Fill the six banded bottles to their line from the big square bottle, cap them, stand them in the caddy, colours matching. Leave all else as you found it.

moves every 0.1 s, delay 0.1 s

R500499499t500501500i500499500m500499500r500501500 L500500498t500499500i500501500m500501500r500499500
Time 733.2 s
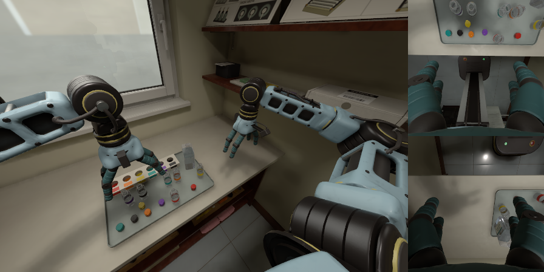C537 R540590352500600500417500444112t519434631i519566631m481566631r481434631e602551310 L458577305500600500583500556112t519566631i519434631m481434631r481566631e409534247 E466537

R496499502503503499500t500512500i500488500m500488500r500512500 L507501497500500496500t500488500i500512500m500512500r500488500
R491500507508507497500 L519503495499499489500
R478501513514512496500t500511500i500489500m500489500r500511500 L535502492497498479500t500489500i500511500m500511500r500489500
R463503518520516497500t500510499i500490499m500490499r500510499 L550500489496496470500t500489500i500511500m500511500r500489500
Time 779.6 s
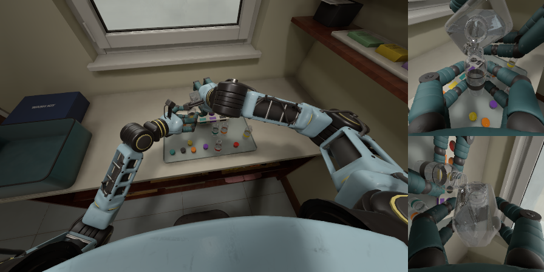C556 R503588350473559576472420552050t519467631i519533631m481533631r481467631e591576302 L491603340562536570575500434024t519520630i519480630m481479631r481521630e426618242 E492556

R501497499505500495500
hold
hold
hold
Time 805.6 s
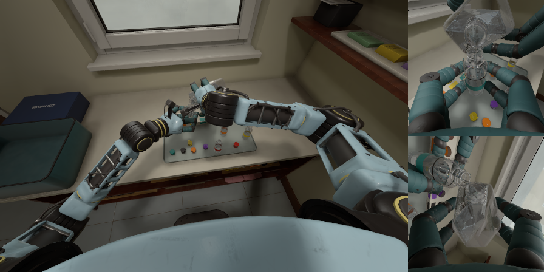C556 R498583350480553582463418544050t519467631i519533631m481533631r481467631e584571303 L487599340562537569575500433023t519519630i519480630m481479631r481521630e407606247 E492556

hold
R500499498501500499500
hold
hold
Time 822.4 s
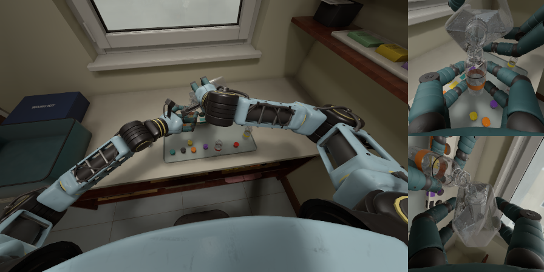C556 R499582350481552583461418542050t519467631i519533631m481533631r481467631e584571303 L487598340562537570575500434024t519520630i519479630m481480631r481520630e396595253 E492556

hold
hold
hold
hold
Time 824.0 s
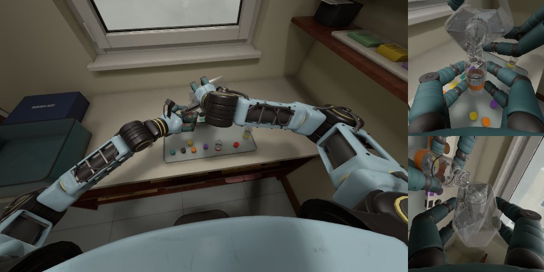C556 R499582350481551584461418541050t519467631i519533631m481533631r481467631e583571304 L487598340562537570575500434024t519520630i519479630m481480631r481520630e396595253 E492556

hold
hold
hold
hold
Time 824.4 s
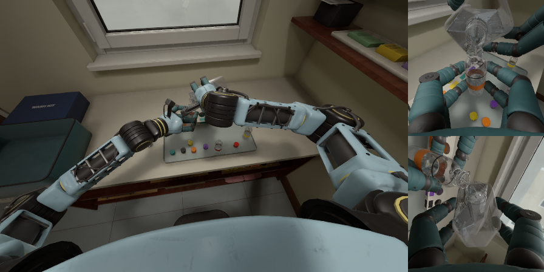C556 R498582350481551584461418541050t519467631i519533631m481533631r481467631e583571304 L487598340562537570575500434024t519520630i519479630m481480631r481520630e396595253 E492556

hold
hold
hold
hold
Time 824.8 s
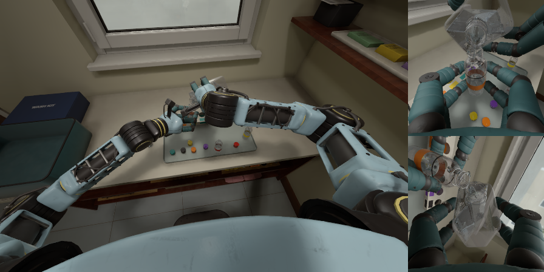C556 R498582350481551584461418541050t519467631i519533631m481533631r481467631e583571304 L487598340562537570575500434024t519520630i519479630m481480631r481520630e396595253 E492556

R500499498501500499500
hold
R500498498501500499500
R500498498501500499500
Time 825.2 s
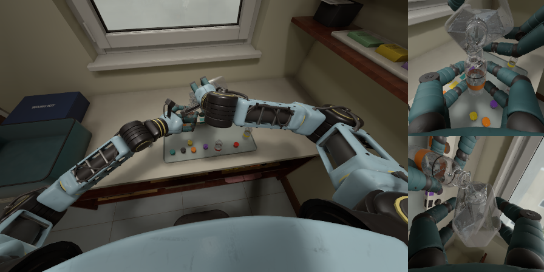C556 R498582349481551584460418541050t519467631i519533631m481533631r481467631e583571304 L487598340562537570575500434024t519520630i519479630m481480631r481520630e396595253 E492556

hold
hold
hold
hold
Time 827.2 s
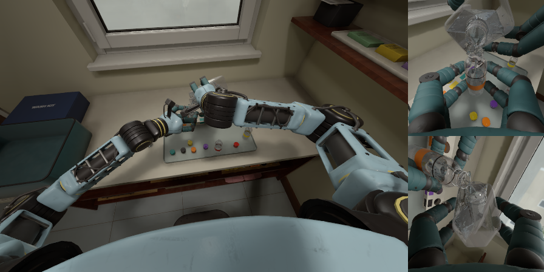C556 R498582349482551584460418541050t519467631i519533631m481533631r481467631e583571304 L487598340562537570575500434024t519520630i519479630m481480631r481520630e396595253 E492556

hold
hold
hold
R500499499501500499500
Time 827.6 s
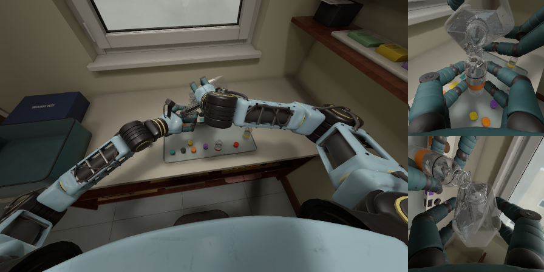C556 R498582349482551584460418541050t519467631i519533631m481533631r481467631e583571304 L487598340562537570575500434024t519520630i519479630m481479631r481520630e396595253 E492556

hold
hold
hold
hold
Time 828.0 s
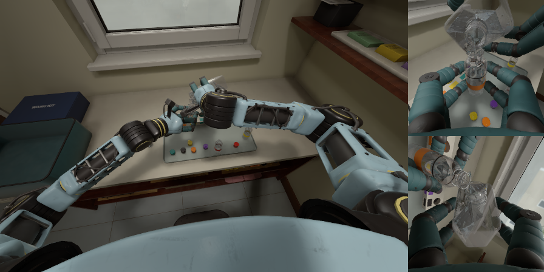C556 R498582349482550584459418540050t519467631i519533631m481533631r481467631e583571304 L487598340562537570575500434024t519520630i519479630m481480631r481520630e396595253 E492556

hold
hold
hold
R501499499500500501500
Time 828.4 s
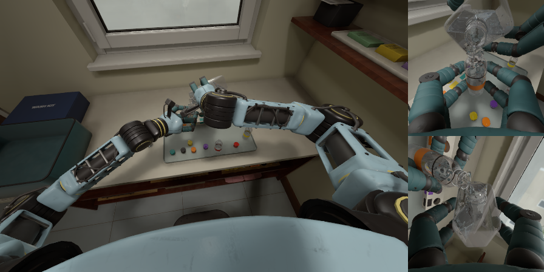C556 R498582349482550584459418540050t519467631i519533631m481533631r481467631e583571304 L487598340562537570575500434024t519520630i519479630m481479631r481520630e396595253 E492556

R501499499498500502500
R501500498497500504500
R500501498495500505500
R500502498496500504500
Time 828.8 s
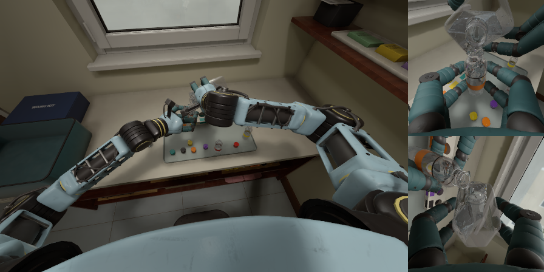C556 R498582349480552583462418542050t519467631i519533631m481533631r481467631e583571304 L487598340562537570575500434024t519520630i519479630m481480631r481520630e396595253 E492556

R500501499497500503500
hold
hold
hold
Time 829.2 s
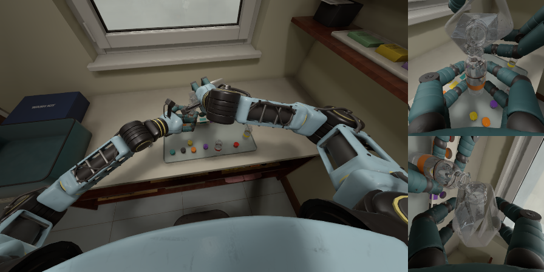C556 R498583349479554581465418545050t519467631i519533631m481533631r481467631e584572303 L487598340562537570575500434024t519520630i519479630m481479631r481520630e396595253 E492556

hold
hold
hold
hold
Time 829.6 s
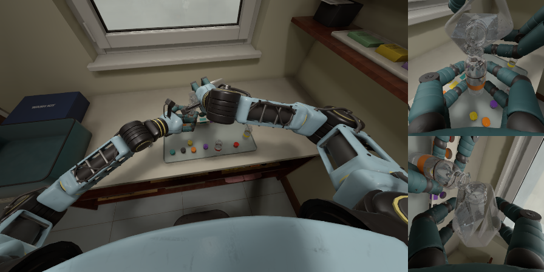C556 R498583349478554581465418545050t519467631i519533631m481533631r481467631e584572303 L487598340562537570575500434024t519520630i519479630m481480631r481520630e396595253 E492556

hold
hold
hold
hold
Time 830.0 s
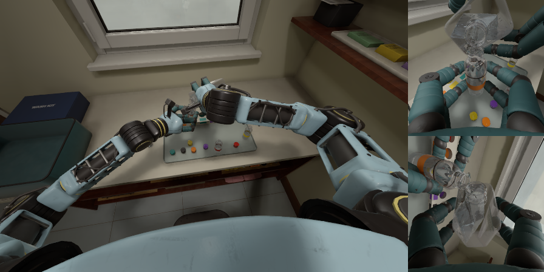C556 R498583349478554581465418545050t519467631i519533631m481533631r481467631e584572303 L487598340562537570575500434024t519520630i519479630m481480631r481520630e396595253 E492556

hold
hold
hold
hold
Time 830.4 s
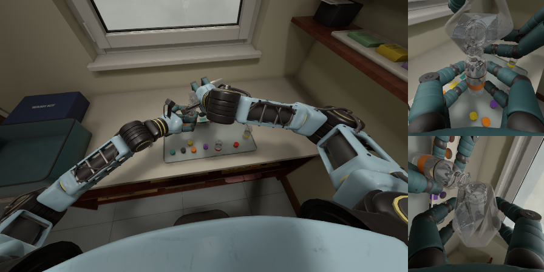C556 R498583349478554581465418545050t519467631i519533631m481533631r481467631e584572303 L487598340562537570575500434024t519520630i519479630m481479631r481520630e396595253 E492556

hold
hold
hold
hold
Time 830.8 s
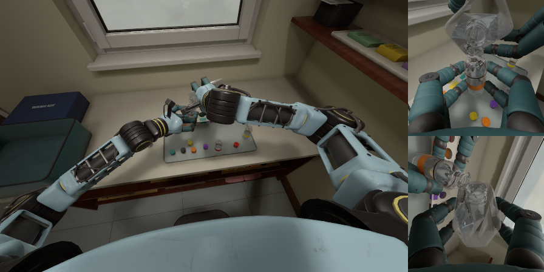C556 R498583349478554581465418545050t519467631i519533631m481533631r481467631e584572303 L487598340562537570575500434024t519520630i519479630m481480631r481520630e396595253 E492556

hold
hold
hold
hold
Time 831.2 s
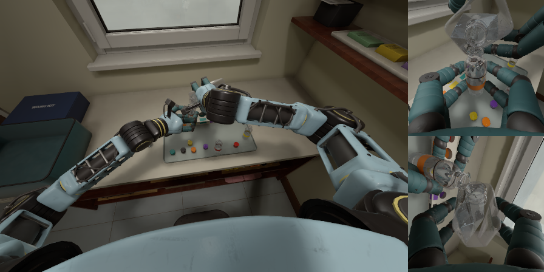C556 R498583349478554581465418545050t519467631i519533631m481533631r481467631e584572303 L487598340562537570575500434024t519520630i519479630m481480631r481520630e396595253 E492556

hold
hold
hold
hold
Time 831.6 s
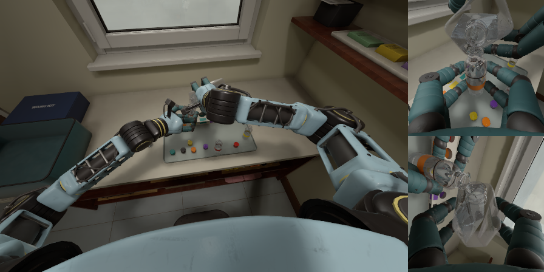C556 R498583349478554581465418545050t519467631i519533631m481533631r481467631e584572303 L487598340562537570575500434024t519520630i519479630m481480631r481520630e396595253 E492556

hold
hold
hold
hold
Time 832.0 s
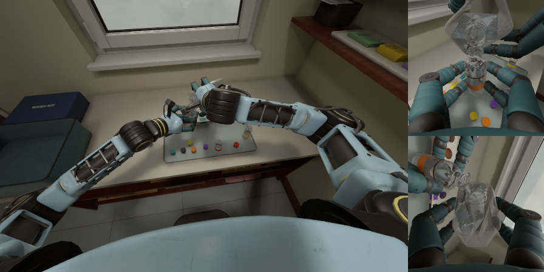C556 R498583349478554581465418545050t519467631i519533631m481533631r481467631e584572303 L487598340562537570575500434024t519520630i519479630m481480631r481520630e396595253 E492556

hold
hold
hold
hold
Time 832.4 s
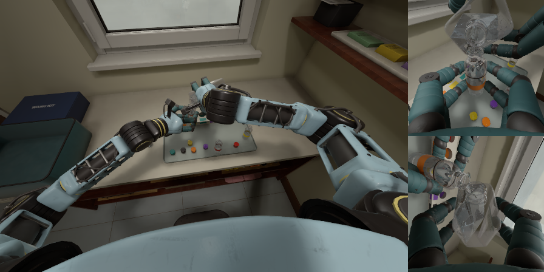C556 R498583349478554581465418545050t519467631i519533631m481533631r481467631e584572303 L487598340562537570575500434024t519520630i519479630m481480631r481520630e396595253 E492556

hold
hold
hold
hold
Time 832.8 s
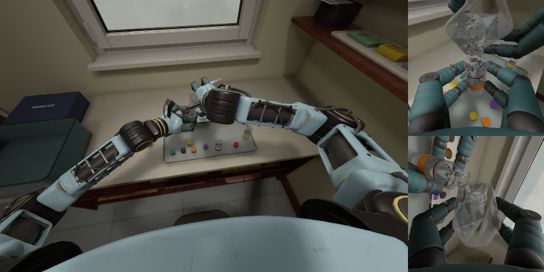C556 R498583349478554581465418545050t519467631i519533631m481533631r481467631e584572303 L487598340562537570575500434024t519520630i519479630m481480631r481520630e396595253 E492556

hold
hold
hold
hold
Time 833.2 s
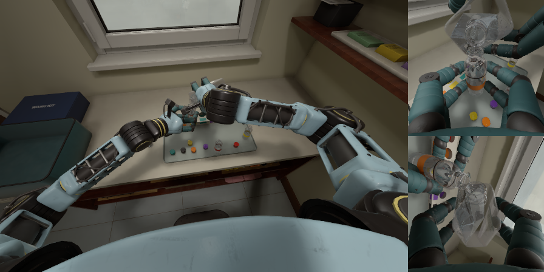C556 R498583349478554581465418545050t519467631i519533631m481533631r481467631e584572303 L487598340562537570575500434024t519520630i519479630m481480631r481520630e396595253 E492556

hold
hold
hold
hold
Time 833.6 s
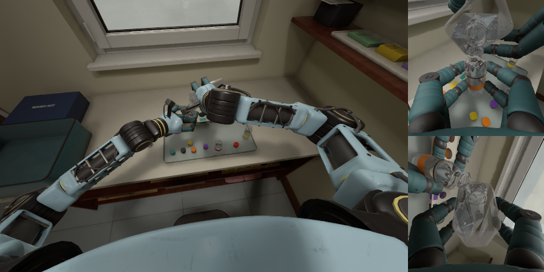C556 R498583349478554581465418545050t519467631i519533631m481533631r481467631e584572303 L487598340562537570575500434024t519520630i519479630m481479631r481520630e396595253 E492556

hold
R500498498503500498500
R501496498505500496500
R501495499506500494500
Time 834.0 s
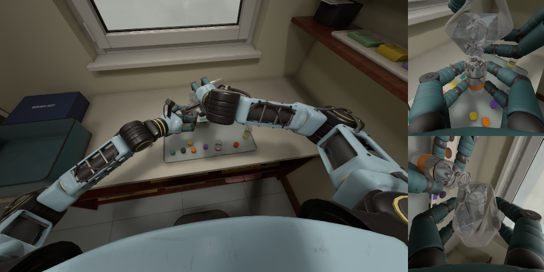C556 R498583349479554581464418545050t519467631i519533631m481533631r481467631e584572303 L487598340562537570575500434024t519520630i519479630m481480631r481520630e396595253 E492556

R501496499505500494500
R501497499504500496500
hold
R501499499500500500500
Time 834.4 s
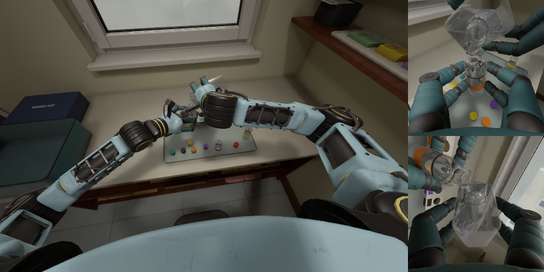C556 R499582350482550585459418540050t519467631i519533631m481533631r481467631e583571304 L487598340562537570575500434024t519520630i519479630m481480631r481520630e396595253 E492556

R501500499499500502500
R501501499497500503500
R500502499496500505500e504498499
R500501499496500504500
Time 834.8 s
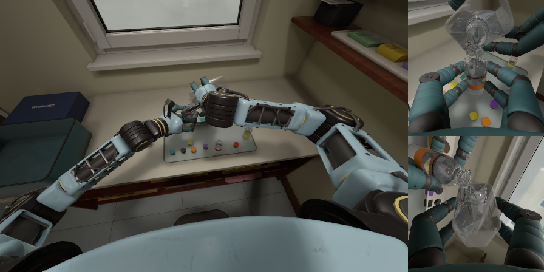C556 R499582350481551584461418541050t519467631i519533631m481533631r481467631e584571303 L487598340562537570575500434024t519520630i519479630m481479631r481520630e396595253 E492556

R500500499497500504500
R500500498498500502500
hold
hold
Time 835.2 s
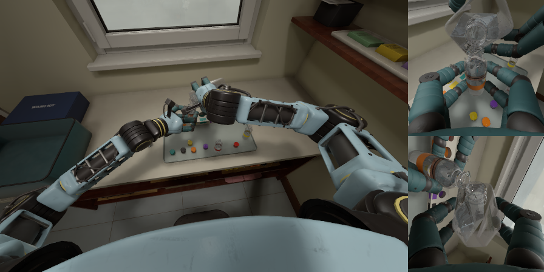C556 R499583350479554582464418545050t519467631i519533631m481533631r481467631e585570303 L487598340562537570575500434024t519520630i519479630m481480631r481520630e396595253 E492556

hold
hold
hold
hold
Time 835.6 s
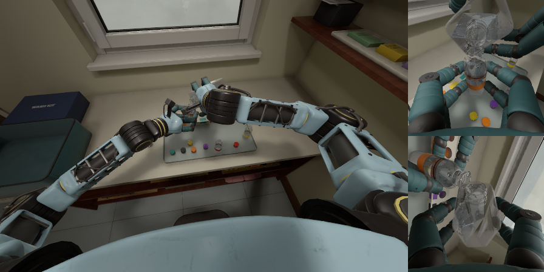C556 R499583350479554581464418545050t519467631i519533631m481533631r481467631e585571303 L487598340562537570575500434024t519520630i519479630m481480631r481520630e396595253 E492556

hold
hold
hold
hold
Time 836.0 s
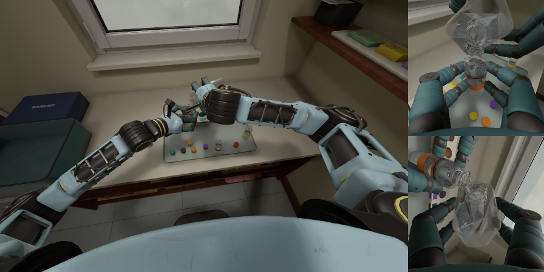C556 R499583349479554581464418545050t519467631i519533631m481533631r481467631e585571303 L487598340562537570575500434024t519520630i519479630m481480631r481520630e396595253 E492556

hold
hold
hold
hold
